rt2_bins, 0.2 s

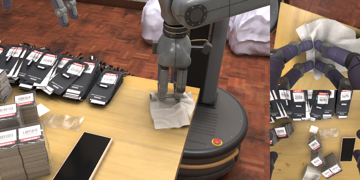R 694 -300 260, 0 0 -100, 0 100 0, 151, tips 22 -87 176, 22 87 176, -22 87 176, -22 -87 176. L 587 7 25, 0 -1 -100, 96 29 0, 0, tips 22 6 176, 22 -12 175, -22 -9 176, -22 8 176. Camera 1292 136 547, -77 -25 -58, -31 95 0

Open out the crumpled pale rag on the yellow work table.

0 128 128 128 128 128 128 0 128 128 128 128 128 128 128 128 128 128 128 128 133 127 153 129 129 122 255 128 128 128 128 128 128 128 128 128 128 128 128
